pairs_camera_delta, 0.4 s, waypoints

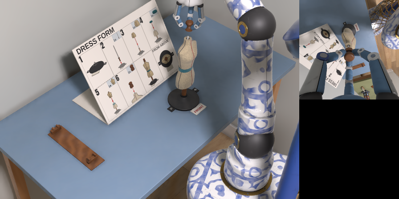R 128 -247 1596, -1 72 70, -18 68 -71, 16, tips 0 -17 145, 15 8 146, -13 7 146. Base. Camera 1288, 0 -72 -70

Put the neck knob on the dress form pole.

position x=+0 y=+7 z=+7 rotation rx=-0.4 ry=+0.0 rz=+0.0 grip=-15 thumb thumb_x=+0 thumb_y=+10 thumb_z=-5 index index_x=-15 index_y=-10 index_z=-8 middle middle_x=+15 middle_y=-8 middle_z=-8 | base forward=+0 left=+0 turn_left=+0.0
